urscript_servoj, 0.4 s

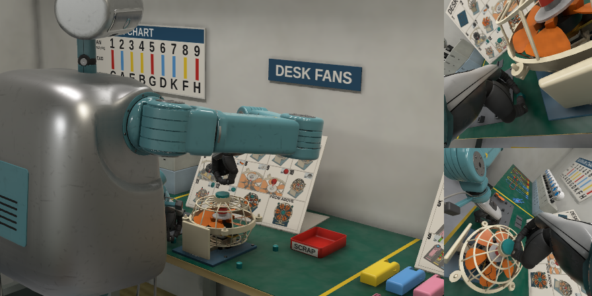R joints 87 24 -89 90 89 -51 -12, 492 8 974, 0 0 -100, 26 97 0, 0, tips 16 41 106, 20 50 107, 7 45 63. L joints 56 32 -92 112 14 -92 106, 422 132 806, 0 0 -100, -93 -36 0, 3, tips 18 -33 107, 18 -57 109, 7 -45 62. Torso joints 332. Base. Camera -754 -1112 1478, 72 65 -23, 67 -74 1
servoj([1.5178, 0.4244, -1.5520, 1.5717, 1.5517, -0.8909, -0.2090]) # right
rq_move(255) # right
set_thumb([0.016, 0.041, 0.106]) # right
set_index([0.020, 0.050, 0.107]) # right
set_middle([0.007, 0.045, 0.063]) # right
servoj([0.9778, 0.5631, -1.6012, 1.9531, 0.2393, -1.6077, 1.8502]) # left
rq_move(247) # left
set_thumb([0.018, -0.033, 0.107]) # left
set_index([0.018, -0.057, 0.109]) # left
set_middle([0.007, -0.045, 0.062]) # left
set_torso([0.332])
set_base([0.000, 0.000, 0.0000])

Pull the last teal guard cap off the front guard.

servoj([1.5172, 0.4237, -1.5521, 1.5697, 1.5523, -0.8908, -0.2107]) # right
rq_move(220) # right
set_thumb([0.017, 0.018, 0.123]) # right
set_index([0.018, 0.076, 0.125]) # right
set_middle([0.007, 0.044, 0.068]) # right
servoj([0.9766, 0.5622, -1.6020, 1.9490, 0.2390, -1.6048, 1.8502]) # left
rq_move(255) # left
set_thumb([0.018, -0.043, 0.102]) # left
set_index([0.020, -0.047, 0.103]) # left
